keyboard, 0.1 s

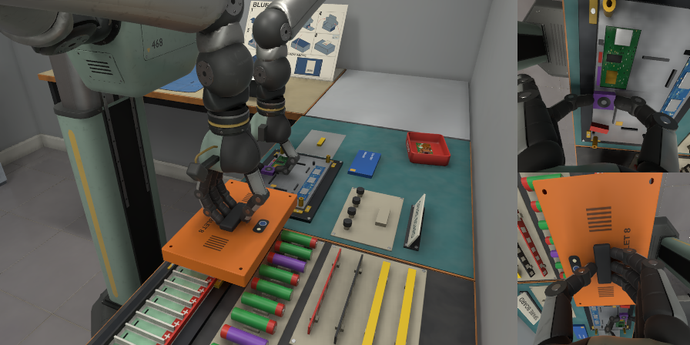R -43 373 520, 1 100 0, -91 1 41, 18, tips 0 -19 145, 23 17 146, 0 17 146, -23 17 146. L 18 450 783, -2 100 1, 92 3 -39, 26, tips 0 23 129, 23 -100 132, 0 -21 131, -23 -102 129. Base. Camera 467, -1 50 86, 100 1 0

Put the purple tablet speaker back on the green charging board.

R> x15 L> x17 thumb 0 -7 -5 index 0 3 3 middle 0 10 -8 ring 0 3 3
